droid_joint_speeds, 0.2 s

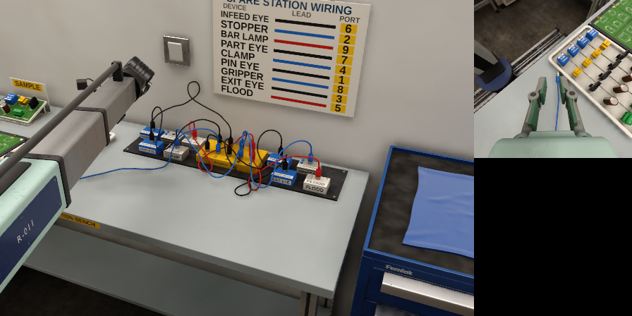R joints -16 89 189 189 42 -113 65, 731 335 139, -55 49 -68, 66 75 1, 24. Torso joints 684. Base. Camera -130 -475 753, 79 33 -52, 39 -92 1

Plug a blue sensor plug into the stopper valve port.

[-0.02, -0.30, -0.010, -0.010, 0.50, 0.24, 0.09, 0.75, 0.000, 0.000, 0.000, 0.00]
